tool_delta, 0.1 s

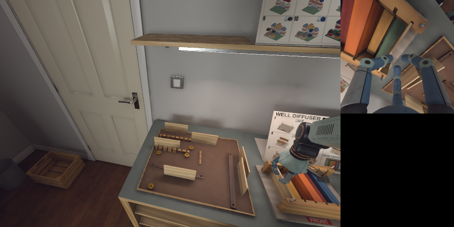R 490 580 313, 6 100 -2, -100 6 6, 23, tips 0 -20 147, 17 9 146, -17 10 147. Base. Camera 1574, 0 60 80, 100 0 0

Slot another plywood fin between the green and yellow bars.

R497536498499499487502t500499500i501500500m499500500 B500500500
